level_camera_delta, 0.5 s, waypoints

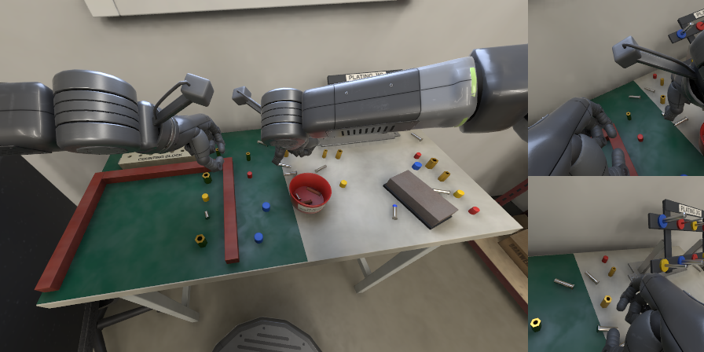R 46 366 377, -17 98 13, 62 0 78, 14, tips 17 27 106, 17 68 108, 6 43 74, -10 40 66, -22 39 59. L -89 293 295, 39 92 3, 6 1 -100, 7, tips 18 -31 106, 18 -63 108, 6 -44 74, -10 -41 65, -22 -40 59. Base. Camera 407, -1 76 65, 100 2 0

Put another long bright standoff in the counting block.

R513523496483521482501t500500500i500500500m500500500r500500500l501499500 L501499499499500501500t500500500i500500500m500500500r500501501l501501501 B500500500
